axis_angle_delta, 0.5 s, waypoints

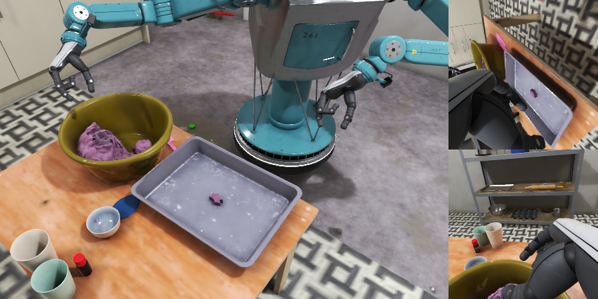R 356 -716 252, 57 41 -71, 59 -81 0, 28, tips 15 17 124, 15 76 125, 7 44 74. L 513 -61 208, 74 -31 -60, 55 79 27, 28, tips 15 -17 124, 15 -76 125, 6 -44 74. Camera 1152 -423 769, -71 9 -70, 12 99 0

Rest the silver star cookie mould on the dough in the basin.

done
